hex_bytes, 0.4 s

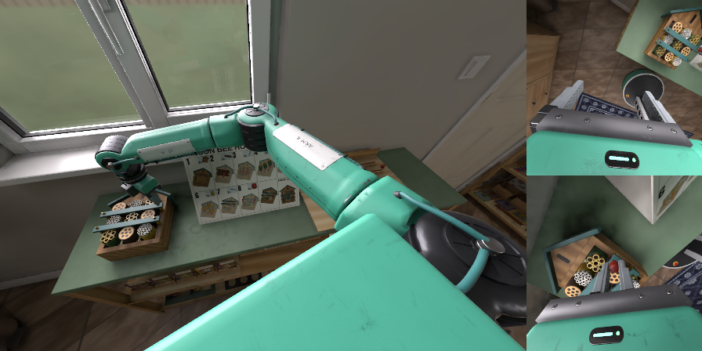R -372 506 344, 0 100 0, 87 0 -48, 17. L -651 212 64, 0 100 0, 88 0 48, 110. Base. Head -28 48. Camera 655, 0 74 67, 100 0 0

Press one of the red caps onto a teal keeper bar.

7EB8018537F17E27E6FFF800800800800800800000800800800800800
